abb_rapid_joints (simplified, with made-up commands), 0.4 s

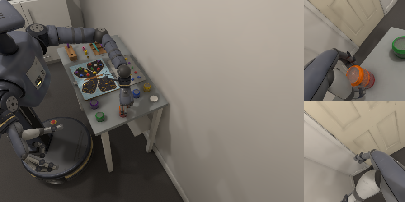R joints 9 83 53 136 71 -114 142, 373 -434 428, 89 18 -41, 5 -95 -31, 96, tips 15 -12 123, 24 105 124, 6 106 125, -10 40 66, -21 39 60. L joints 81 25 -89 87 95 -52 -22, 539 -25 63, 0 0 -100, -18 98 0, 54, tips 16 -12 125, 25 -81 126, 7 -81 125, -10 -41 57, -22 -41 52. Torso joints 624. Base. Camera 598 -685 1021, 9 60 -79, 99 0 11
T_ROB_R: MoveAbsJ [9.0,83.2,53.4,136.4,71.4,-114.0,142.0], v10, fine, tool0;
T_ROB_R: g_MoveTo 96.0;
T_ROB_R: Set_thumb [15.1,-12.3,123.0];
T_ROB_R: Set_index [23.9,105.4,124.4];
T_ROB_R: Set_middle [6.1,106.3,125.3];
T_ROB_R: Set_ring [-10.1,40.4,65.9];
T_ROB_R: Set_little [-21.4,38.7,60.0];
T_ROB_L: MoveAbsJ [81.5,24.9,-89.3,87.3,95.3,-51.7,-22.1], v10, fine, tool0;
T_ROB_L: g_MoveTo 53.9;
T_ROB_L: Set_thumb [15.6,-11.8,124.5];
T_ROB_L: Set_index [25.0,-80.8,125.6];
T_ROB_L: Set_middle [6.5,-80.6,125.5];
T_ROB_L: Set_ring [-10.0,-41.1,56.6];
T_ROB_L: Set_little [-22.1,-40.6,51.6];
Set_torso [623.9];
Set_base [0.0,0.0,0.0];

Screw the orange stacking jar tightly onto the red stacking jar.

T_ROB_R: MoveAbsJ [9.0,83.1,53.4,136.4,71.4,-114.0,142.0], v10, fine, tool0;
T_ROB_R: Set_thumb [14.9,-12.0,123.1];
T_ROB_R: Set_index [24.0,105.4,124.3];
T_ROB_R: Set_ring [-10.1,40.6,65.8];
T_ROB_R: Set_little [-21.4,38.7,60.2];
T_ROB_L: MoveAbsJ [84.9,25.9,-95.0,99.8,62.4,-52.4,37.6], v150, fine, tool0;
T_ROB_L: g_MoveTo 60.6;
T_ROB_L: Set_thumb [15.6,-8.8,124.5];
T_ROB_L: Set_index [23.9,-84.3,125.6];
T_ROB_L: Set_middle [6.5,-85.4,125.5];
T_ROB_L: Set_ring [-10.1,-40.4,62.3];
T_ROB_L: Set_little [-21.5,-39.7,57.3];
